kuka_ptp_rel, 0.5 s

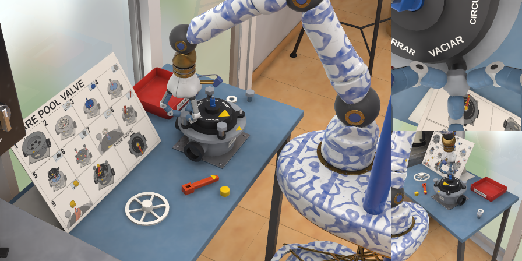R joints -12 24 5 103 -3 53 -74, 495 122 127, 1 0 -100, -3 100 0, 23, tips 0 -20 132, 17 10 132, -17 9 132. Torso joints 488. Base. Camera -188 1262 1195, 38 -66 -64, -87 -49 0

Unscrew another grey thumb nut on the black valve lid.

PTP_REL {A1 10.86, A2 1.08, A3 13.63, A4 -0.12, A5 -6.90, A6 0.66, A7 -56.97}
GRIP(8.6)
